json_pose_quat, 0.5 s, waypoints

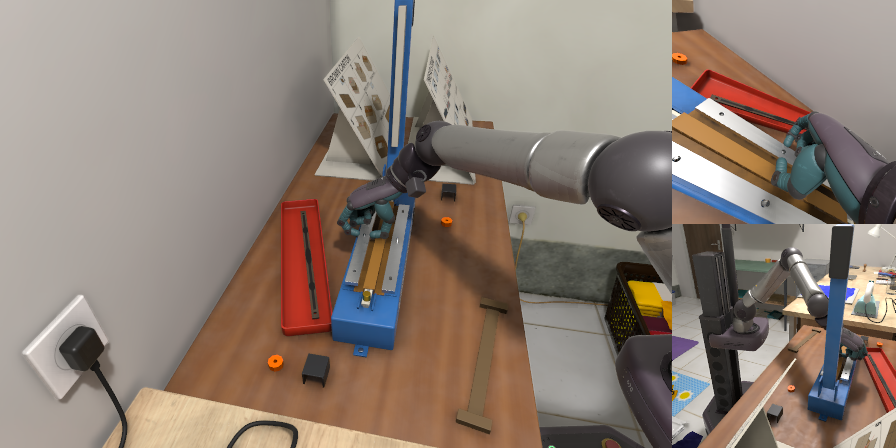R 563 -310 68, 6 6 -100, 98 -22 5, 9, tips 18 30 107, 18 63 108, 7 45 63, -10 44 55, -22 38 54. Base. Camera 607 360 596, 1 -81 -59, -100 1 -4
{"arm": {"position": [0.563, -0.310, 0.068], "rotation": [0.004, -0.779, -0.626, -0.044], "gripper": 0.009, "thumb": [0.018, 0.030, 0.107], "index": [0.018, 0.063, 0.108], "middle": [0.007, 0.045, 0.063], "ring": [-0.010, 0.044, 0.055], "little": [-0.022, 0.038, 0.054]}, "base": [0.000, 0.000, 0.000]}

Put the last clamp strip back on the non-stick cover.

{"arm": {"position": [0.564, -0.310, 0.067], "rotation": [0.002, -0.779, -0.626, -0.038], "gripper": 0.015, "thumb": [0.018, 0.026, 0.107], "index": [0.017, 0.067, 0.108], "middle": [0.007, 0.044, 0.065], "ring": [-0.010, 0.043, 0.057], "little": [-0.021, 0.038, 0.054]}, "base": [0.000, 0.000, 0.001]}
